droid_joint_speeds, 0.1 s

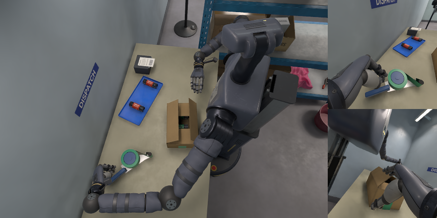R joints 11 72 -56 124 150 -53 -101, 206 -114 148, -33 69 -64, 1 68 73, 96, tips 15 -12 123, 21 106 124, 4 106 126, -13 106 122, -28 105 102. L joints 28 65 -7 62 105 -92 -34, 477 507 196, -23 -46 -86, -89 45 0, 0, tips 10 -43 121, 22 -47 125, 4 -51 126, -12 -51 122, -28 -53 110. Torso joints 693. Base. Camera 132 497 1164, 21 -36 -91, -92 -38 -7

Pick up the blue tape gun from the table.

[0.00, 0.00, 0.00, 0.00, 0.00, 0.00, 0.01, 0.00, 0.000, 0.000, 0.000, 0.000, 0.000, 0.000, 0.000, 0.000, 0.000, 0.000, 0.000, 0.000, 0.000, 0.000, 0.000, -0.12, -0.04, 0.02, -0.04, -0.01, 0.07, -0.11, 1.00, -0.008, 0.045, 0.000, 0.009, -0.033, 0.008, -0.003, -0.048, 0.004, -0.010, -0.035, 0.000, -0.001, -0.030, 0.000, -0.001, 0.000, 0.000, 0.00]
